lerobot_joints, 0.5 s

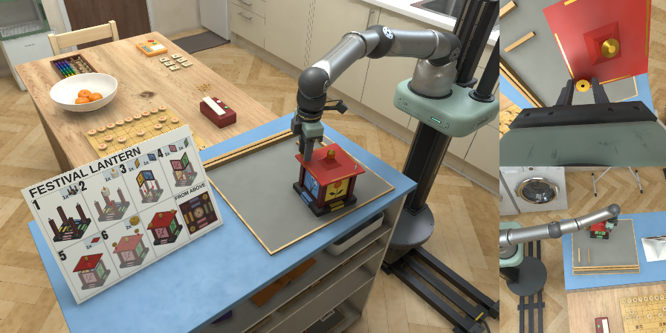R joints 8 71 56 35 -51 88 -137, 755 73 159, 0 0 -100, 39 92 0, 34. Torso joints 575. Base. Camera 1401 706 858, -44 -62 -65, -82 58 1
{"j1.pos": 8.4, "j2.pos": 70.6, "j3.pos": 55.6, "j4.pos": 35.3, "j5.pos": -51.2, "j6.pos": 88.0, "j7.pos": -137.1, "grip.pos": 31, "t1.pos": 575.1, "forward.pos": 0.0, "left.pos": 0.0, "turn_left.pos": 0.0}

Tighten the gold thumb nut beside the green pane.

{"j1.pos": 8.2, "j2.pos": 70.6, "j3.pos": 55.2, "j4.pos": 34.8, "j5.pos": -50.8, "j6.pos": 88.2, "j7.pos": -140.8, "grip.pos": 0, "t1.pos": 575.0, "forward.pos": 0.0, "left.pos": 0.0, "turn_left.pos": 0.0}
